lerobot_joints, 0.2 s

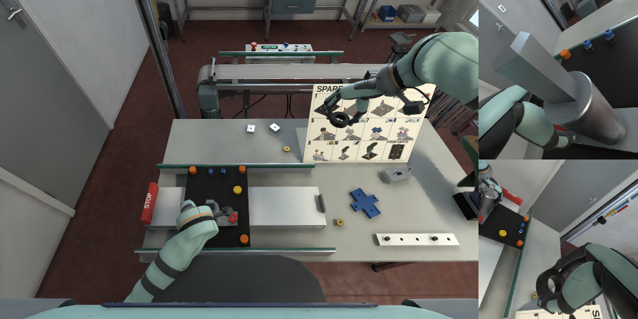R joints 47 72 -38 105 118 -74 -3, 459 -253 341, 0 0 -100, 50 87 0, 38, tips 13 13 104, 18 63 105, 3 64 105. L joints -10 6 -38 119 4 -115 110, 292 127 93, 0 -7 -100, -75 -66 5, 27, tips 13 -20 105, 20 -59 105, 5 -60 106. Torso joints 378. Base. Head 0 54. Camera 74 -3 718, 57 0 -82, 0 -100 0
{"right_j1.pos": 47.0, "right_j2.pos": 72.3, "right_j3.pos": -38.3, "right_j4.pos": 105.1, "right_j5.pos": 118.4, "right_j6.pos": -74.2, "right_j7.pos": -2.9, "right_grip.pos": 47, "right_thumb_x.pos": 12.8, "right_thumb_y.pos": 12.9, "right_thumb_z.pos": 104.4, "right_index_x.pos": 18.0, "right_index_y.pos": 63.3, "right_index_z.pos": 105.3, "right_middle_x.pos": 3.4, "right_middle_y.pos": 64.2, "right_middle_z.pos": 105.0, "left_j1.pos": -9.6, "left_j2.pos": 5.7, "left_j3.pos": -38.4, "left_j4.pos": 118.5, "left_j5.pos": 4.0, "left_j6.pos": -115.4, "left_j7.pos": 109.9, "left_grip.pos": 34, "left_thumb_x.pos": 12.9, "left_thumb_y.pos": -19.5, "left_thumb_z.pos": 104.8, "left_index_x.pos": 20.3, "left_index_y.pos": -58.9, "left_index_z.pos": 105.4, "left_middle_x.pos": 5.2, "left_middle_y.pos": -59.5, "left_middle_z.pos": 105.7, "t1.pos": 377.6, "forward.pos": 0.0, "left.pos": 0.0, "turn_left.pos": 0.0, "pan.pos": 0.1, "tilt.pos": 54.3}

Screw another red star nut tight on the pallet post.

{"right_j1.pos": 47.1, "right_j2.pos": 72.4, "right_j3.pos": -38.3, "right_j4.pos": 105.3, "right_j5.pos": 118.4, "right_j6.pos": -74.2, "right_j7.pos": -2.8, "right_grip.pos": 29, "right_thumb_x.pos": 14.1, "right_thumb_y.pos": 29.9, "right_thumb_z.pos": 101.4, "right_index_x.pos": 16.8, "right_index_y.pos": 52.8, "right_index_z.pos": 103.3, "right_middle_x.pos": 4.5, "right_middle_y.pos": 57.7, "right_middle_z.pos": 103.3, "left_j1.pos": -9.3, "left_j2.pos": 7.2, "left_j3.pos": -39.3, "left_j4.pos": 119.0, "left_j5.pos": 4.2, "left_j6.pos": -114.3, "left_j7.pos": 108.8, "left_grip.pos": 15, "left_thumb_x.pos": 12.9, "left_thumb_y.pos": -23.3, "left_thumb_z.pos": 103.8, "left_index_x.pos": 19.8, "left_index_y.pos": -57.4, "left_index_z.pos": 104.9, "left_middle_x.pos": 5.2, "left_middle_y.pos": -57.0, "left_middle_z.pos": 105.5, "t1.pos": 377.5, "forward.pos": 0.0, "left.pos": -0.1, "turn_left.pos": 0.0, "pan.pos": 0.1, "tilt.pos": 54.3}
